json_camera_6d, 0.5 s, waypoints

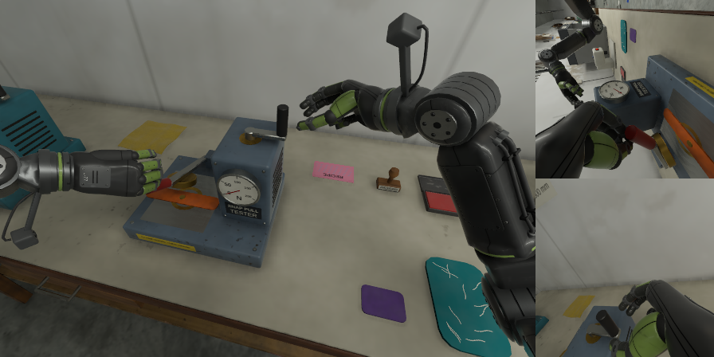R 69 -112 456, -82 24 52, 24 -68 70, 42, tips 15 18 124, 24 75 125, 6 75 125, -10 40 66, -21 39 59. L -231 -6 510, 20 -15 97, -97 -17 17, 0, tips 16 -48 122, 22 -54 125, 4 -48 124, -12 -50 122, -28 -52 109. Camera 550, 0 -72 -70
{"right": {"position": [0.069, -0.112, 0.456], "rotation": [-0.521, -0.694, -0.497, 0.240, -0.677, 0.695], "gripper": 0.042, "thumb": [0.015, 0.018, 0.124], "index": [0.024, 0.075, 0.125], "middle": [0.006, 0.075, 0.125], "ring": [-0.010, 0.040, 0.066], "little": [-0.021, 0.039, 0.059]}, "left": {"position": [-0.231, -0.006, 0.510], "rotation": [-0.140, 0.974, 0.181, -0.970, -0.171, 0.171], "gripper": 0.000, "thumb": [0.016, -0.048, 0.122], "index": [0.022, -0.054, 0.125], "middle": [0.004, -0.048, 0.124], "ring": [-0.012, -0.050, 0.122], "little": [-0.028, -0.052, 0.109]}}

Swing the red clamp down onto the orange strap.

{"right": {"position": [0.069, -0.112, 0.457], "rotation": [-0.521, -0.694, -0.497, 0.240, -0.677, 0.695], "gripper": 0.042, "thumb": [0.015, 0.018, 0.124], "index": [0.024, 0.076, 0.125], "middle": [0.006, 0.076, 0.125], "ring": [-0.010, 0.040, 0.066], "little": [-0.021, 0.039, 0.060]}, "left": {"position": [-0.237, 0.057, 0.539], "rotation": [-0.143, 0.973, 0.179, -0.969, -0.174, 0.174], "gripper": 0.000, "thumb": [0.015, -0.047, 0.121], "index": [0.022, -0.051, 0.124], "middle": [0.004, -0.049, 0.124], "ring": [-0.012, -0.050, 0.122], "little": [-0.028, -0.053, 0.109]}}
